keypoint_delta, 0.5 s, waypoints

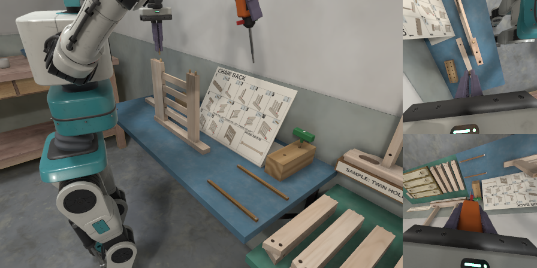R 119 44 667, 43 90 3, -26 8 96, 42. L -192 222 1198, 2 100 1, -89 2 -45, 6. Base. Camera 563, 0 49 87, 100 -1 0

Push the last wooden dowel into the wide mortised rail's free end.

R500499500497501510502499491 L481492463502500500490501495 B500500500
